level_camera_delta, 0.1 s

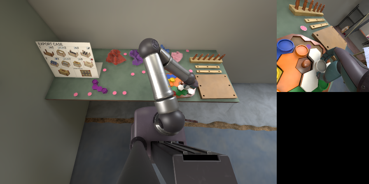R 440 730 384, 1 100 0, 95 -1 30, 39, tips 15 19 124, 23 74 125, 7 73 125, -10 43 56, -22 42 51. Base. Camera 797, 0 91 41, 100 0 0

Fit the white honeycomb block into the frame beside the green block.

R501504501501499500485t501515497i499491498m500493498r500500500l501499500 B500500500
